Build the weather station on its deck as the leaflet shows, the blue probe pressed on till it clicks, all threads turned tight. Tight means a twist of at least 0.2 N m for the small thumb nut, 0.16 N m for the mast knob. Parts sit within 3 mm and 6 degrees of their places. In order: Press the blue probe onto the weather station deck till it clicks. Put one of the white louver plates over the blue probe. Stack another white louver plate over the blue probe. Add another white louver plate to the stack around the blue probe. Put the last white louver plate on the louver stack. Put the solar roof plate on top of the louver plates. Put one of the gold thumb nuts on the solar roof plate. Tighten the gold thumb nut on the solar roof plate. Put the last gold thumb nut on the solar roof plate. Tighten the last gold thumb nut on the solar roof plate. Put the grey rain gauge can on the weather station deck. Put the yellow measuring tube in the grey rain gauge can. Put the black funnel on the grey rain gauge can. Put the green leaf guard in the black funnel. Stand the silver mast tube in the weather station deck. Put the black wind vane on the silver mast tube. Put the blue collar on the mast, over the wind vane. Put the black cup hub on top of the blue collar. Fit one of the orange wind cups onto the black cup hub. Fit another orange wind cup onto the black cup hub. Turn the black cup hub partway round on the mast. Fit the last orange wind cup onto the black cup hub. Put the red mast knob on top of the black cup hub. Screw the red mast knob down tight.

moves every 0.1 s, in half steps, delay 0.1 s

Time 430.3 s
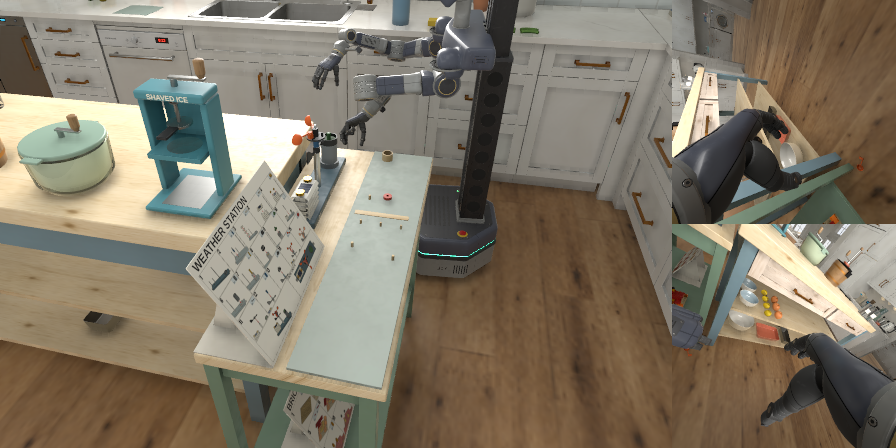C537 R488718803488598488431483429096t515488623i521606624m504606625r487607622l472604602e573700864 L514765753485584447590489459064t515493624i524414626m506414625r490460566l479461559e525681702

R501538498e498540499 L501538498e500542500
R501538498e498540499 L501540498e500542500
R501536498e498538499 L501538498e500540500
R503536500e498538499 L500538500e500540500
R503536500e498538499 L502536501e500540500
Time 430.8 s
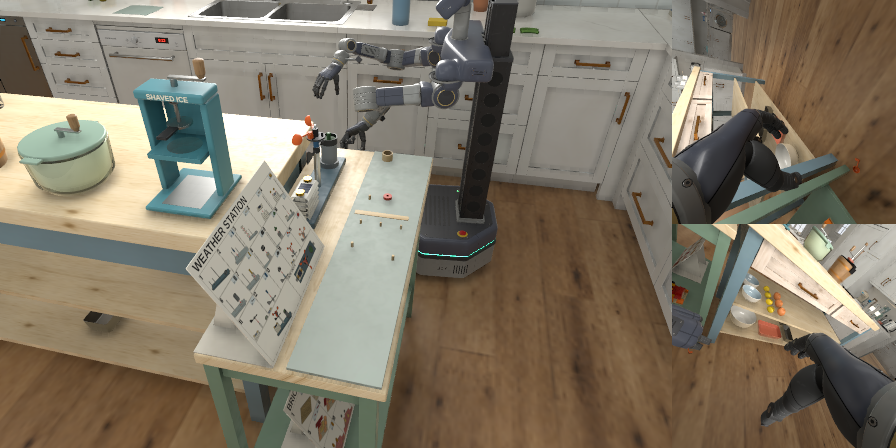C537 R488729803488598488431483429096t515488623i521606624m504606625r487607622l472604602e573711864 L514776752485584447590489459064t515493624i524414626m506414625r490460566l479461559e525692702

R501536498e498538499 L503536500e500538500
R501536498e498538499 L501536498e500538500
R503536497e498538499 L501536498e500538500
R501534498e498536499 L501534498e500536500
R501530498e497532500 L501530498e500532500
